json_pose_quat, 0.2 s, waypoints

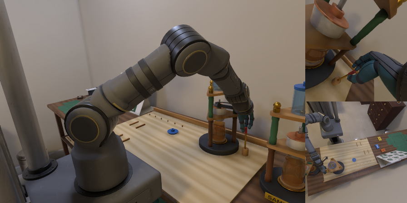R 623 -115 136, 10 1 -100, 99 2 10, 23, tips 13 21 105, 18 57 106, 4 56 106. Base. Camera -95 -416 492, 60 74 -30, 76 -65 -8
{"arm": {"position": [0.623, -0.115, 0.136], "rotation": [0.034, 0.698, 0.715, 0.036], "gripper": 0.023, "thumb": [0.013, 0.021, 0.105], "index": [0.018, 0.057, 0.106], "middle": [0.004, 0.056, 0.106]}, "base": [0.000, 0.000, 0.000]}

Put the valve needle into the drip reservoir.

{"arm": {"position": [0.623, -0.115, 0.135], "gripper": 0.020, "thumb": [0.013, 0.022, 0.104], "index": [0.018, 0.054, 0.105], "middle": [0.004, 0.054, 0.105]}}
